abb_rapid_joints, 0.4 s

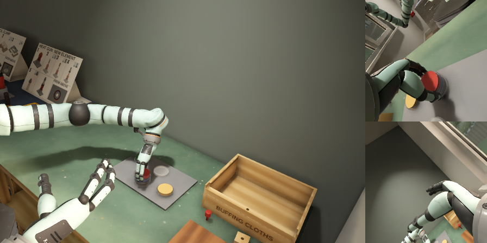R joints 28 63 36 128 -86 44 -114, 438 -259 407, 9 98 15, 96 -12 25, 81, tips 13 -10 103, 18 89 104, 3 90 105. L joints 90 44 -58 51 154 -115 -52, 618 160 50, 0 0 -100, 46 89 0, 54, tips 16 -6 105, 17 -73 105, 2 -72 105. Torso joints 133. Base. Camera 481 -625 693, 29 84 -46, 96 -27 10
T_ROB_R: MoveAbsJ [27.6,63.3,36.4,127.7,-86.4,43.7,-114.3], vmax, fine, tool0;
T_ROB_R: g_MoveTo 80.6;
T_ROB_R: Set_thumb [12.6,-10.3,103.3];
T_ROB_R: Set_index [17.8,89.0,104.3];
T_ROB_R: Set_middle [3.4,89.6,105.3];
T_ROB_L: MoveAbsJ [90.3,43.7,-57.7,51.1,154.0,-115.3,-51.6], vmax, fine, tool0;
T_ROB_L: g_MoveTo 54.2;
T_ROB_L: Set_thumb [15.9,-5.7,104.9];
T_ROB_L: Set_index [17.1,-73.1,105.3];
T_ROB_L: Set_middle [2.1,-71.7,104.8];
Set_torso [132.9];
Set_base [0.0,0.0,0.0];

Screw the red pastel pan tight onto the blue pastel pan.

T_ROB_R: MoveAbsJ [28.0,63.7,36.6,127.7,-86.4,43.7,-113.8], vmax, fine, tool0;
T_ROB_L: MoveAbsJ [90.1,43.2,-55.7,51.0,153.2,-117.4,-50.0], vmax, fine, tool0;
T_ROB_L: g_MoveTo 39.6;
T_ROB_L: Set_thumb [16.0,-14.7,104.9];
T_ROB_L: Set_index [17.0,-67.1,105.3];
T_ROB_L: Set_middle [2.1,-68.6,104.8];
Set_torso [131.0];
